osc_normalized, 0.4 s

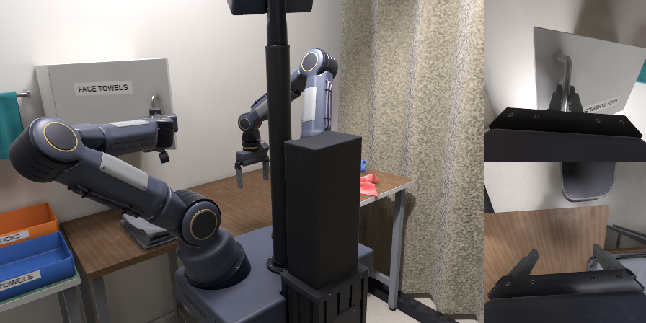R 393 -226 203, 0 0 -100, -1 100 0, 110. L 416 118 482, 94 -34 -1, 34 94 0, 12. Base. Camera -656 548 665, 79 -55 -28, -58 -81 -6

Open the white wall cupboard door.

[-0.002, -0.002, 0.000, 0.000, 0.000, 0.000, -0.99, -0.079, 0.150, -0.003, 0.010, 0.004, -0.132, 1.00, 0.000, 0.000, 0.000]
